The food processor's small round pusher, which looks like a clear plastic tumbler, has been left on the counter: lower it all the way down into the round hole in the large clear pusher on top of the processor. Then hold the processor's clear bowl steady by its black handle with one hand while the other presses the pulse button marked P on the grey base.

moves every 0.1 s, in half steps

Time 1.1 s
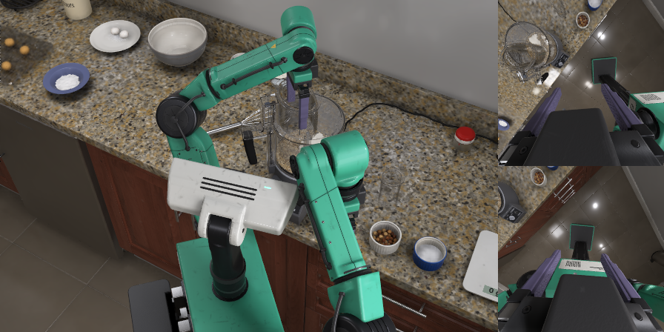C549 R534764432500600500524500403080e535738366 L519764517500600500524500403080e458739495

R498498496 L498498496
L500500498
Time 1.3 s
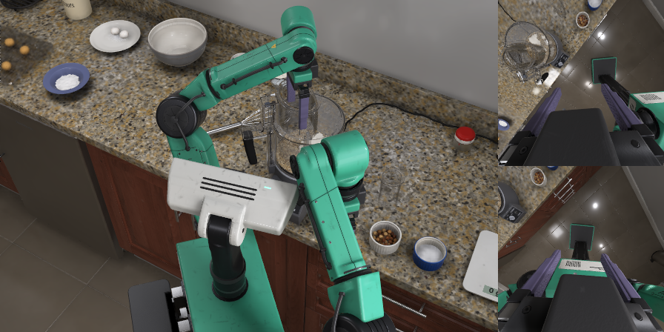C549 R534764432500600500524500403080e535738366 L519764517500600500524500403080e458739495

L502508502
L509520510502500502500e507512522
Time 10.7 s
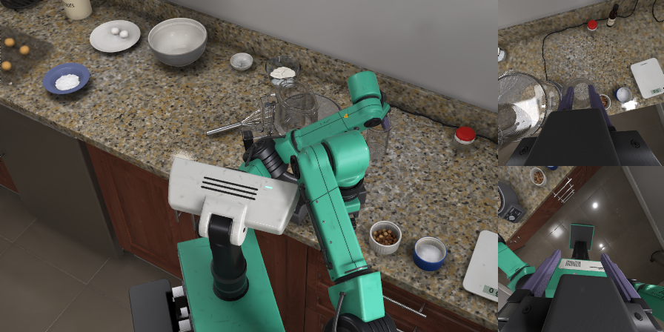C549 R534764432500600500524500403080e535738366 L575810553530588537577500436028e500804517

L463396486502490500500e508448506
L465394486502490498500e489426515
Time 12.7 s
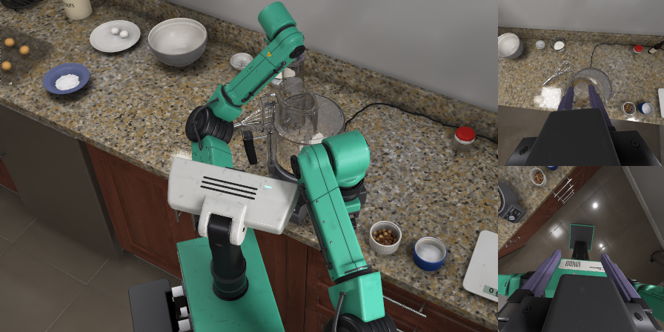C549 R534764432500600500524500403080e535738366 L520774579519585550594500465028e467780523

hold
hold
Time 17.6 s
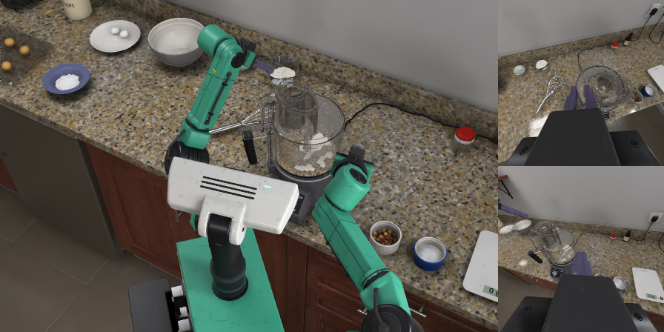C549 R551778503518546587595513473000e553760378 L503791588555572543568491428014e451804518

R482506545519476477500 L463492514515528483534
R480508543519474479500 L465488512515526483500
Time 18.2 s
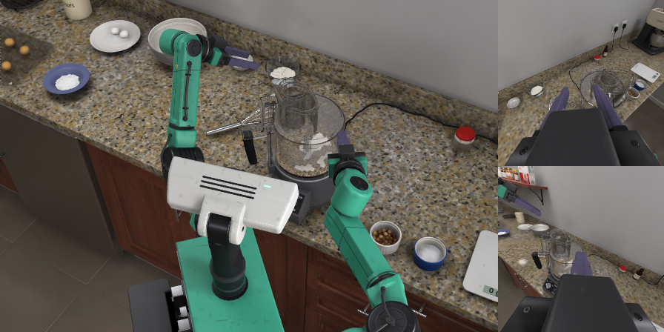C549 R545781518500525597600492502000e556774386 L493787593578553532541494409048e449804517

R468510530519476481500 L484466501515526483500
R468510530517476479500 L490470499513522485500
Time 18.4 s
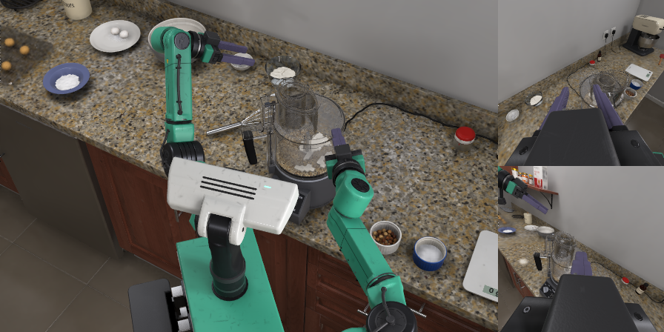C549 R541783522492518598598484511000e556780389 L491783593585546527532497405048e450800518

R468512528517474481500 L492476498511514489500
R471510520515478483500 L496486496506508494500
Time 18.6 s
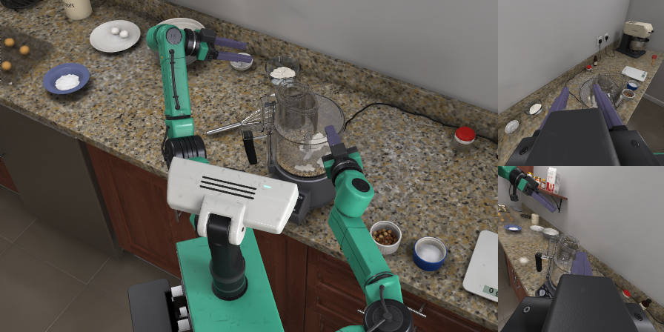C549 R538784525484514598595476519000e555784393 L490781594588541523526500403048e452798519

R479506513511484487500
R488502505
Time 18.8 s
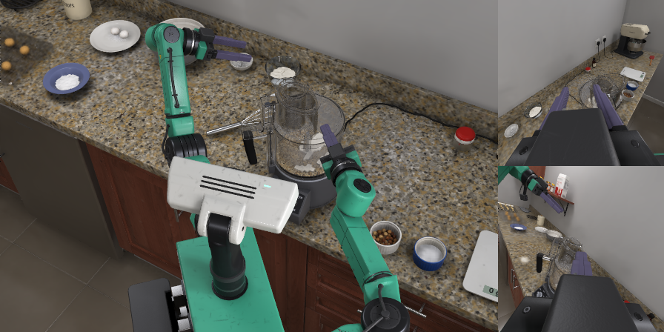C549 R536785527478511597592470524000e554786395 L491781594589540522524500403048e452797519

hold
R498496494502500500500
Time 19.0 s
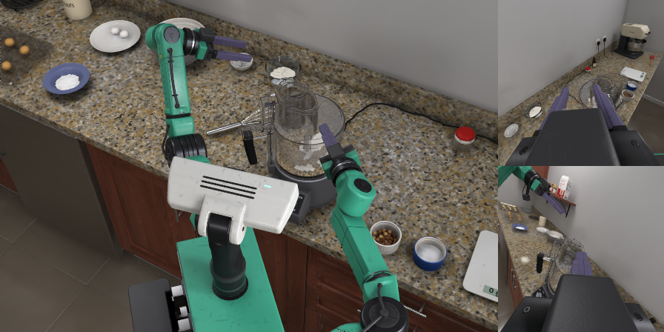C549 R535786528478510597592469524000e554787395 L491781594589540522524500403048e452797519

hold
hold
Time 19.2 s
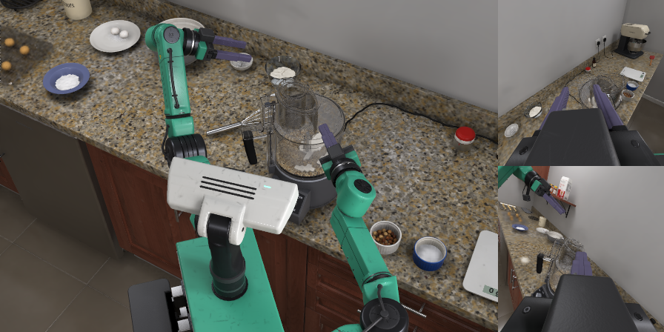C549 R535785527478509597592469524000e554787395 L490780593589540522524500403048e452797519

hold
hold
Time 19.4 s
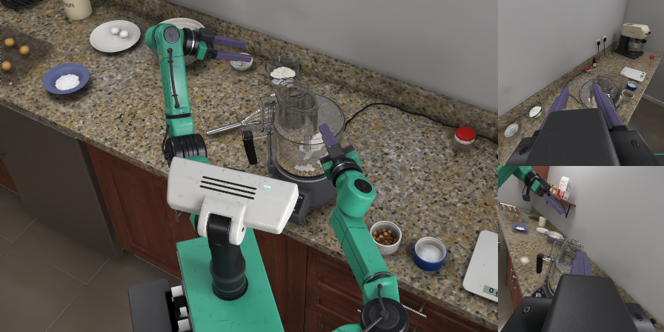C549 R535785527478509597592469524000e554787395 L490781594589540522524500403048e452797519

R496498496
R496496494 L498496496
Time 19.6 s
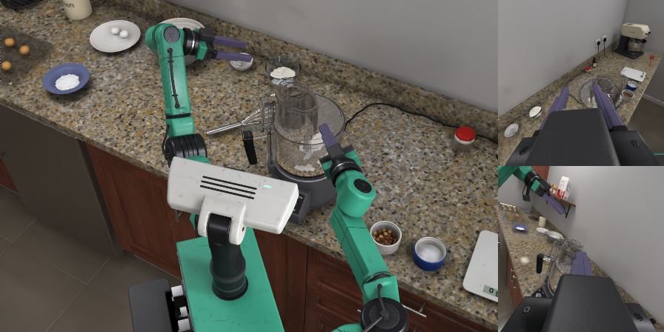C549 R535785527478509597592469524000e554787395 L490781594589540522524500403048e452797519

hold
hold
hold
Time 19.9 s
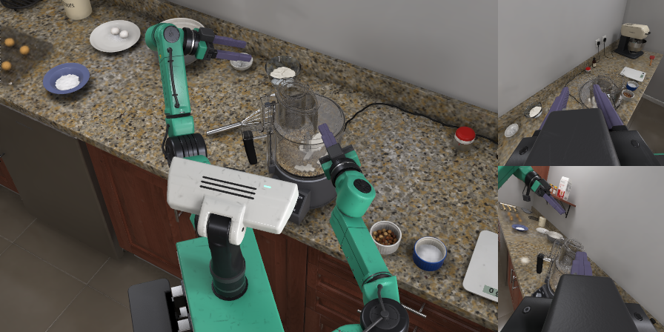C549 R535785527478509597592469524000e554787395 L490780594589540522524500403048e452797519

hold
R498502496 L498502496
R498508496e498506504 L498508496e502510500
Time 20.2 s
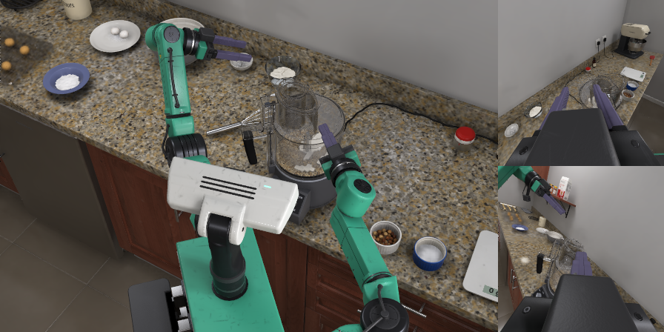C549 R535785527478509597592469524000e554787395 L490781594589540522524500403048e452797519

R498514496e498514504 L498514494e502516502
R498520496e498520504 L500520496e502522502
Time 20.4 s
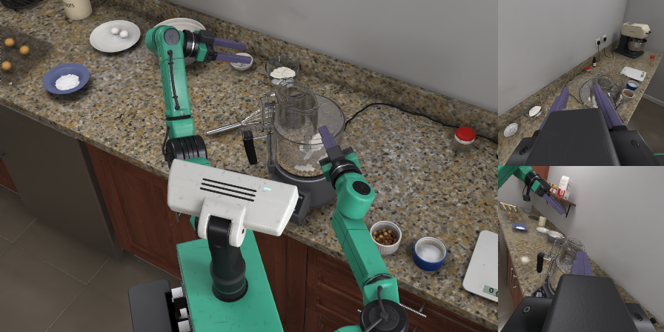C549 R535787527478509597592469524000e554789395 L490783594589540522524500403048e452799519

R498526496e498528504 L500526496e502528500
R498534496e498534504 L498534496e502534500
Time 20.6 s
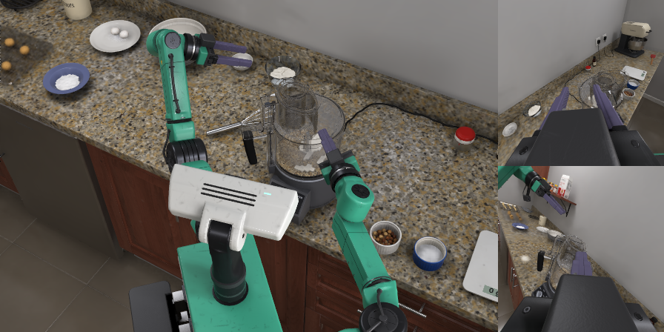C549 R535790527478509597592469524000e554792395 L491786594589540522524500403048e452803519

R498540496e498540504 L498540496e498538498
R498546496e498546504 L498546496e496544498
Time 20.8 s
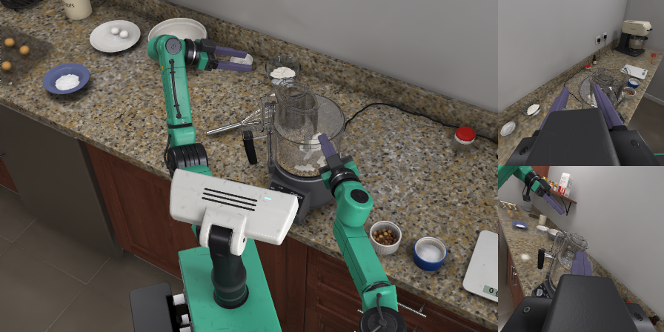C549 R535795527478509597592469524000e554797395 L490790594589540522524500403048e452807519

R498546496e498546504 L498544496e498544500
R498546496e498546504 L498544496e500544500
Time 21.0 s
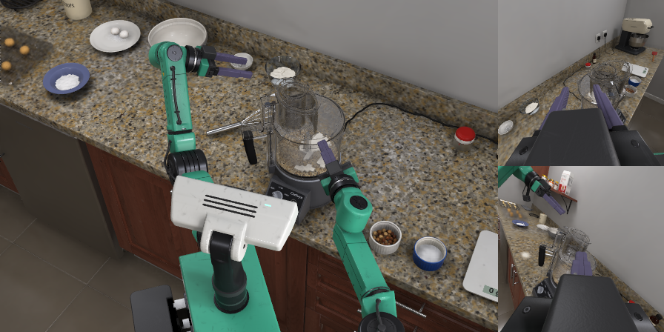C549 R535800527478509597592469524000e554802395 L490796594589540522524500403048e451812519

R498540496e498540502 L500540496e502542502
R498540496e498540502 L498540496e502542502
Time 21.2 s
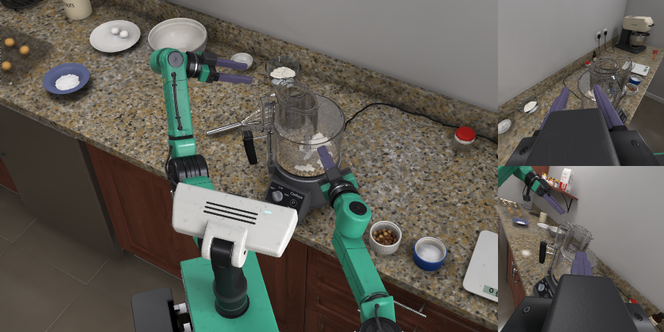C549 R535805527478509597592469524000e554807395 L490801594589540522524500403048e451817519

R498542496e498544504 L498542496e502542500
R498540496e498540504 L498538496e502540500
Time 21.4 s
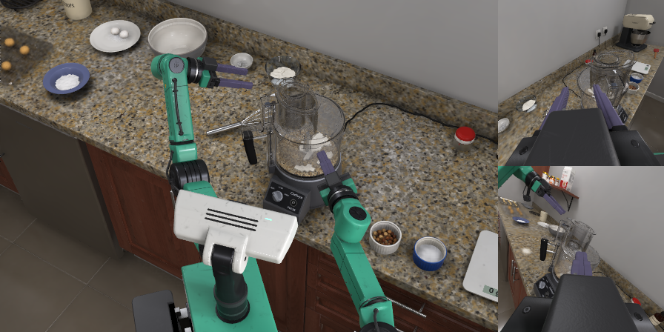C549 R535809527478509597592469524000e554812395 L490804594589540522524500403048e451822519

R498538498e498538504 L498536496e502538500
R498536498e498536504 L498536496e502538502
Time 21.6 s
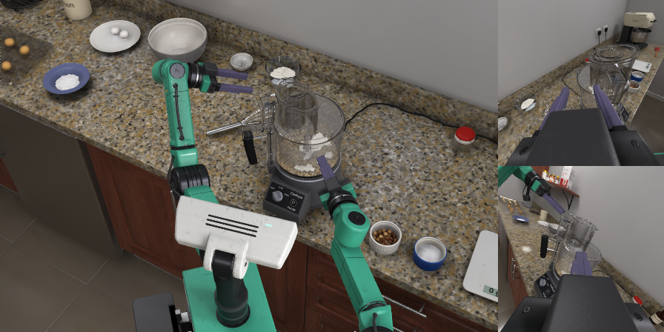C549 R535814527478509597592469524000e554816395 L490810594589540522524500403048e451826519

R498542496e498542502 L500542496e500544500
R498544496e498546502 L500546496e500546500
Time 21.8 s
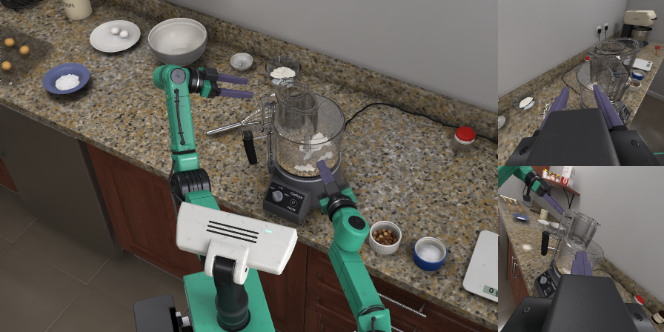C549 R535819527478509597592469524000e554821395 L490814594589540522524500403048e451831519

R498544496e498546502 L498544496e500546500
R498540496e498542504 L498540496e502542502
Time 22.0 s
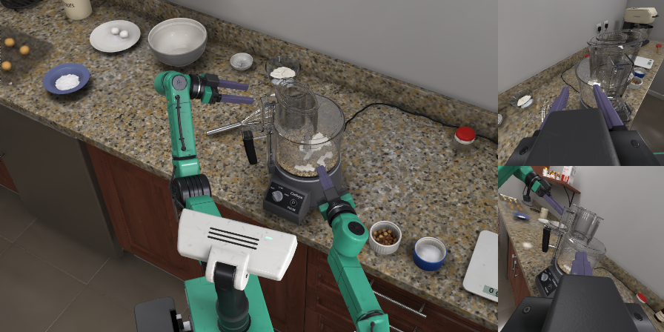C549 R535824527478509597592469524000e554826395 L490820594589540522524500403048e451836519

R498542496e498542504 L498540496e502542502
R498544496e498544504 L498542496e502544500
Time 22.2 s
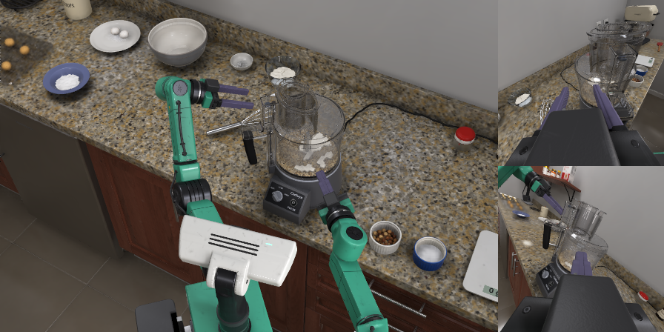C549 R535829527478509597592469524000e554831395 L490824594589540522524500403048e451841519

R498546496e498546502 L500544496e500544500
R498542498e498542502 L500542496e500542500
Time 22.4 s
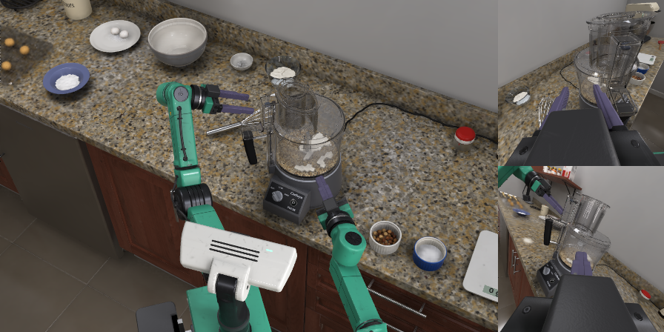C549 R535834527478509597592469524000e554836395 L490829594589540522524500403048e451846519

R498538498e498538504 L498538496e502540500
R498536496e498536502 L498536496e502538502
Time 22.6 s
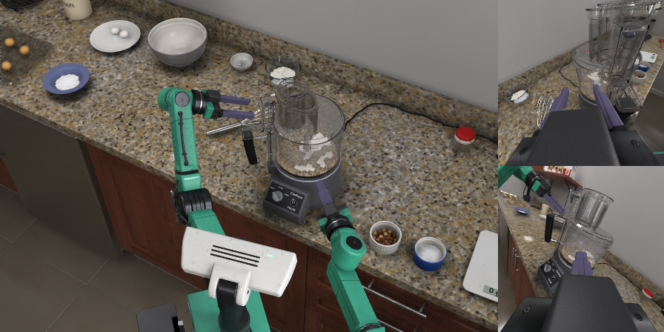C549 R535838527477509597592469524000e554840395 L491833594589540522524500403048e451850519

R498540496e498540502 L498540496e502540500
R498536496e498536502 L498536496e500536500
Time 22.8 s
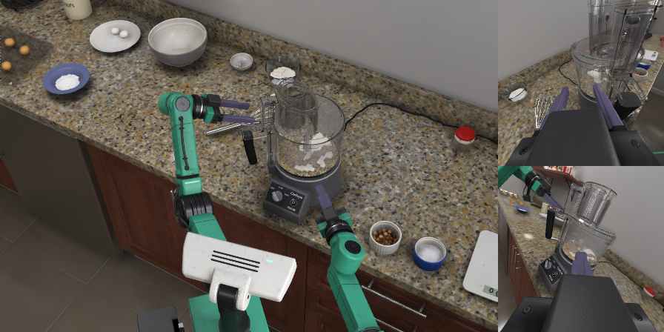C549 R535843527478509597592469524000e554845395 L490838593589540522524500403048e451855519

R500534498e498534502 L500532496e500534500
R500534498e498534502 L500534496e502534502
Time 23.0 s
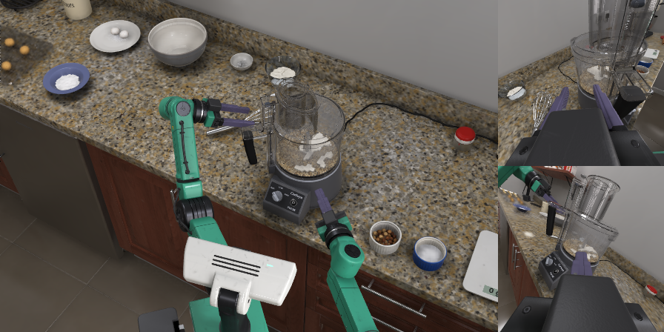C549 R535847527478509597592469524000e554849395 L490842593589540522524500403048e451859519

R498530496e498532502 L498532498e502532502
R498534496e498536502 L498534498e500536502
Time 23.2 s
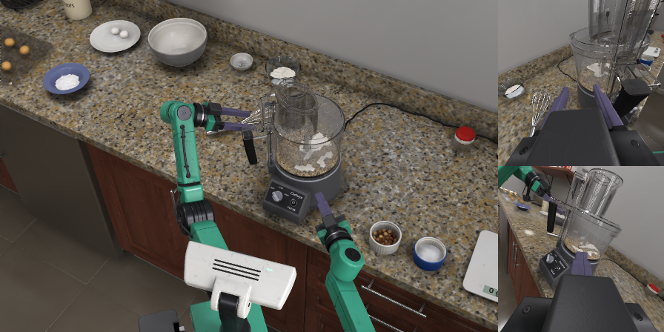C549 R535850527478509597592469524000e554852395 L490845593589540522524500403048e451862519

R498542496e498542502 L500540496e500542500
R498542498e498542504 L500542496e500544500
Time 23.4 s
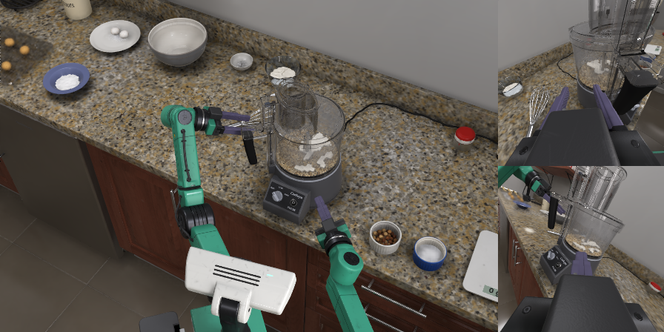C549 R535855527478509597592469524000e554857395 L490851593589540522524500403048e451867519

R498542498e498542504 L498542496e500542500
R498536496e498538502 L498536496e502538500
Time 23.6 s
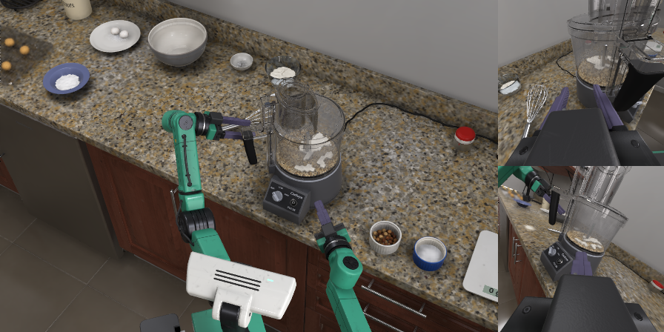C549 R535860527478509597592469524000e554862395 L490856593589540522524500403048e451872519

R498534496e498534502 L498532496e502534502
R498536496e498536502 L498534496e502536502
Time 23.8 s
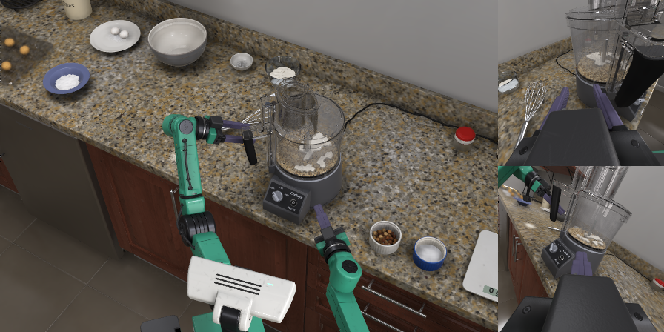C549 R535864527478509597592469524000e554866395 L490859593589540522524500403048e451876519

R498538498e498540502 L498538498e500540500
R498542498e498544502 L500544498e500544500
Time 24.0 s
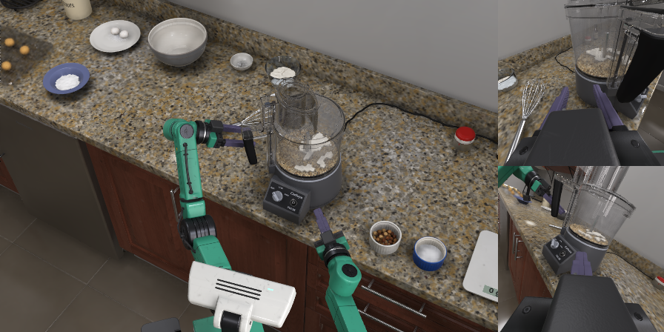C549 R535868527478509597592469524000e554870395 L490864593589540522524500403048e451880519

R498544498e498544502 L500542496e502544500
R500538498e498538502 L498536496e502538500
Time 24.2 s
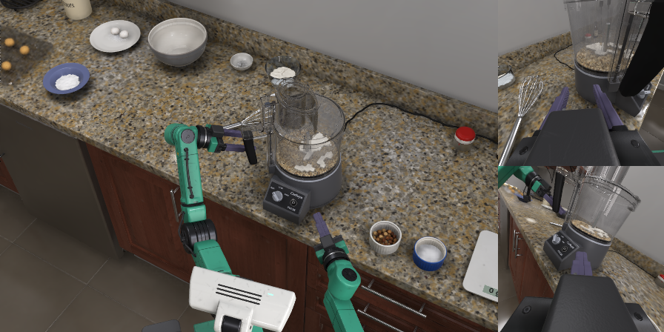C549 R535874527478509597592469524000e554875395 L490869593589540522524500403048e451885519

R500530496e498532502 L498532496e500532500
R498526496e498526502 L498526496e502528502
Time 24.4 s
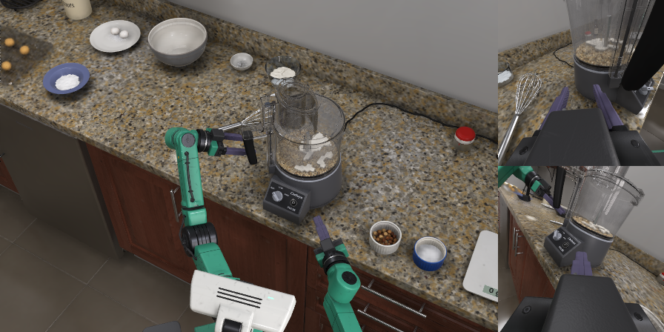C549 R535876527478509597592469524000e554879395 L490872593589540522524500403048e451889519

R498520496e498522502 L500520498e506524504
R498514498 L500512498e504514504
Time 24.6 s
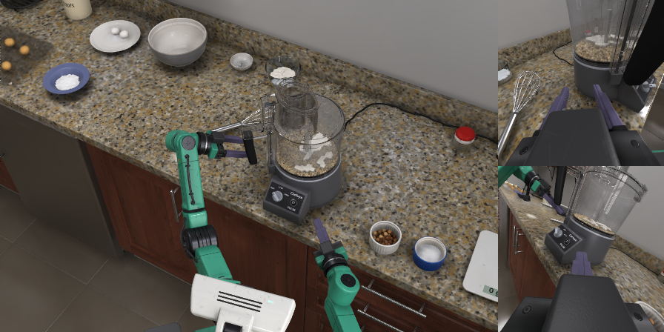C549 R535880527478509597592469524000e554881395 L490875593589540522524500403048e452892519

R500506498 L500506496e502508502
L498500496
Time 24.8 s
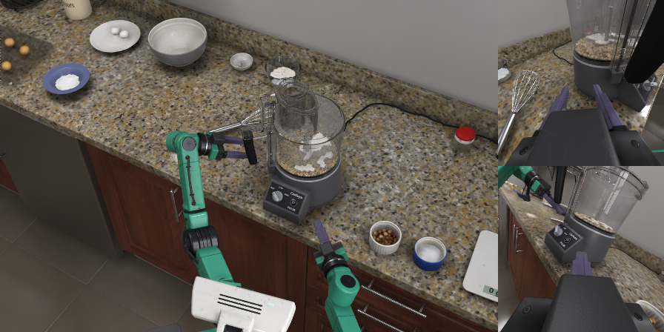C549 R535880527478509597592469524000e554882395 L490876594589540522524500403048e452893519

hold
hold
